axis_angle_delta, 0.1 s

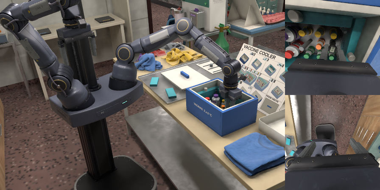R 331 -201 504, 0 0 -100, 0 -100 0, 110. L 578 419 85, 0 0 -100, 98 -22 0, 24. Base. Camera 1310 -645 883, -71 52 -48, 63 77 -10

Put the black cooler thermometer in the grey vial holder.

right position: 0.0 0.0 0.0; rotation: -0.20 -0.98 -0.02 0.1
left position: 0.0 0.0 0.0; gripper: 3.9
base: 0.0 0.0 0.0
